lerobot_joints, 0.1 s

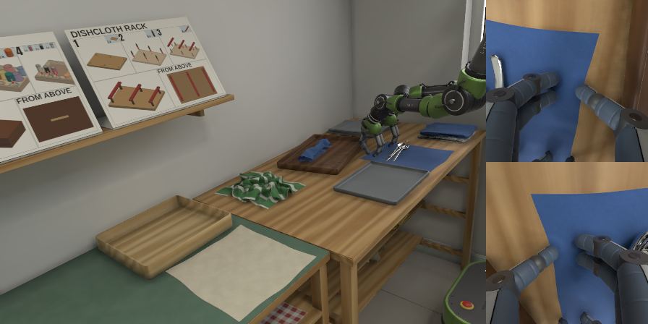R joints -18 15 71 -14 -50 -157, 598 -78 17, -2 0 -100, -100 0 2, 19, tips 0 -19 145, 12 18 146, -12 18 146. L joints -19 16 70 -16 -49 -155, 599 62 17, -2 0 -100, 100 -1 -2, 19, tips 0 18 145, 12 -18 147, -12 -18 147. Torso joints 714. Base. Camera -188 1542 635, 70 -63 -35, -70 -71 -12
{"right_j1.pos": -17.6, "right_j2.pos": 15.0, "right_j3.pos": 71.2, "right_j4.pos": -14.4, "right_j5.pos": -49.5, "right_j6.pos": -156.6, "right_grip.pos": 15, "right_thumb_x.pos": 0.0, "right_thumb_y.pos": -18.6, "right_thumb_z.pos": 145.2, "right_index_x.pos": 11.5, "right_index_y.pos": 17.7, "right_index_z.pos": 146.5, "right_middle_x.pos": -11.5, "right_middle_y.pos": 17.9, "right_middle_z.pos": 146.4, "left_j1.pos": -19.4, "left_j2.pos": 16.0, "left_j3.pos": 69.6, "left_j4.pos": -15.7, "left_j5.pos": -49.1, "left_j6.pos": -154.7, "left_grip.pos": 15, "left_thumb_x.pos": 0.0, "left_thumb_y.pos": 18.4, "left_thumb_z.pos": 144.8, "left_index_x.pos": 11.5, "left_index_y.pos": -17.9, "left_index_z.pos": 146.7, "left_middle_x.pos": -11.5, "left_middle_y.pos": -18.2, "left_middle_z.pos": 146.7, "t1.pos": 714.0, "forward.pos": 0.0, "left.pos": 0.0, "turn_left.pos": 0.0}

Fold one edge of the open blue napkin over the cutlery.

{"right_j1.pos": -17.5, "right_j2.pos": 15.2, "right_j3.pos": 70.6, "right_j4.pos": -14.3, "right_j5.pos": -49.4, "right_j6.pos": -156.6, "right_grip.pos": 16, "right_thumb_x.pos": 0.0, "right_thumb_y.pos": -18.7, "right_thumb_z.pos": 145.0, "right_index_x.pos": 11.5, "right_index_y.pos": 18.1, "right_index_z.pos": 146.6, "right_middle_x.pos": -11.5, "right_middle_y.pos": 18.3, "right_middle_z.pos": 146.5, "left_j1.pos": -19.3, "left_j2.pos": 16.1, "left_j3.pos": 68.8, "left_j4.pos": -15.7, "left_j5.pos": -48.8, "left_j6.pos": -154.6, "left_grip.pos": 17, "left_thumb_x.pos": 0.0, "left_thumb_y.pos": 20.2, "left_thumb_z.pos": 145.9, "left_index_x.pos": 11.5, "left_index_y.pos": -17.7, "left_index_z.pos": 146.7, "left_middle_x.pos": -11.5, "left_middle_y.pos": -18.3, "left_middle_z.pos": 146.6, "t1.pos": 713.4, "forward.pos": 0.1, "left.pos": 0.0, "turn_left.pos": 0.0}
